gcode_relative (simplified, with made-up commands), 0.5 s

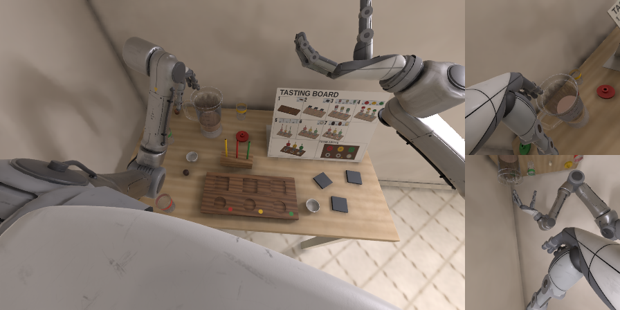R 568 -12 555, 46 67 58, -49 74 -47, 104, tips 9 -10 133, 25 112 135, 6 113 135, -11 113 131. L 565 367 261, 0 0 -100, -100 0 0, 104, tips 9 10 133, 25 -112 135, 6 -113 135, -11 -113 131. Base. Head 21 58. Camera 120 24 726, 49 19 -85, 35 -94 0

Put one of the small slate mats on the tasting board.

T1 G91 G1 X134.0 Y-157.0 Z-43.5 A26.0 B62.6 C-12.5 S103.7
T2 G91 G1 X0.1 Y-0.4 Z0.1
